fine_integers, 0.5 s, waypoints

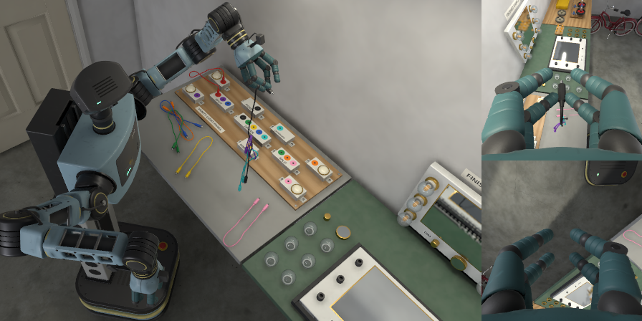R 322 -459 389, 0 0 -100, 0 100 0, 20, tips 19 -18 131, 19 18 131, -19 18 131, -19 -18 131. L 529 106 628, 70 -43 -57, -53 -85 0, 22, tips 19 19 131, 19 -19 131, -19 -11 130, -19 12 129. Base. Camera 539 -867 1500, -4 62 -79, 99 16 7
32221,-45858,38921,5,-31397,-23,2008,1858,-1793,13127,1857,1834,13120,-1857,1834,13119,-1857,-1834,13120,52867,10600,62838,24813,-7099,12956,2166,1857,1884,13119,1857,-1902,13123,-1857,-1118,12954,-1857,1175,12950,0,0,0

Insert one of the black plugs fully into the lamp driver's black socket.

32207,-45858,38925,6,-31395,-7,2007,1858,-1814,13133,1857,1857,13136,-1857,1857,13136,-1857,-1857,13136,41590,17073,52488,24552,-13016,7359,2124,1857,1811,13123,1857,-1837,13091,-1857,540,12177,-1857,-473,12172,-2,3,0
